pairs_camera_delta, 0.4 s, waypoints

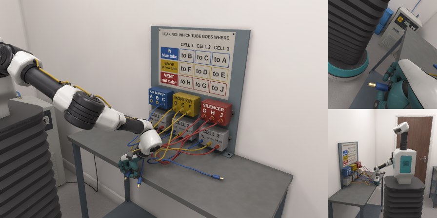R -156 295 1063, -7 95 29, -81 -22 54, 13, tips 17 27 107, 17 67 108, 6 44 71, -10 40 65, -21 39 59. Base. Camera 636, 1 -93 -36

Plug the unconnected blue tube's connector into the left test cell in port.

position x=+1 y=+2 z=+1 rotation rx=-0.3 ry=-0.1 rz=+0.0 thumb thumb_x=+0 thumb_y=+0 thumb_z=+0 middle middle_x=+0 middle_y=+0 middle_z=+4 ring ring_x=+0 ring_y=+0 ring_z=+2 little little_x=+1 little_y=+0 little_z=+0 | base forward=+0 left=+0 turn_left=+0.0
